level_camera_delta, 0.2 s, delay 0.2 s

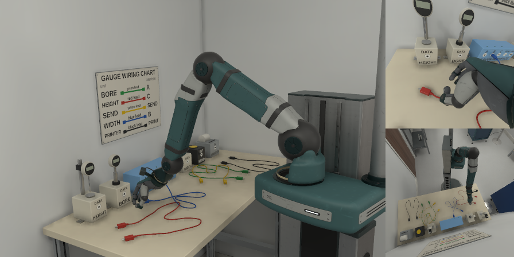R -229 568 1274, -43 87 -24, -40 5 91, 11, tips 18 28 107, 18 65 108, 7 44 74. Base. Camera 626, -1 22 98, 100 3 0

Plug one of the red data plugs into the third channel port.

R489523477505492504501t500500500i500500500m500500500 B500500500
